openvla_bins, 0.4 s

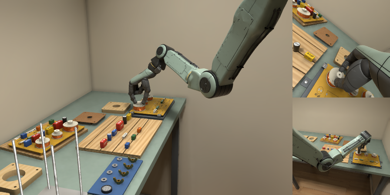R -32 16 1394, 1 96 30, -96 -7 28, 10, tips 20 37 149, 21 78 149, 8 52 81, -13 50 72. Camera 503, -1 -95 -30

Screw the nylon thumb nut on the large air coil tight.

130 125 139 130 127 130 28 127 128 128 127 129 129 128 128 132 128 127 131
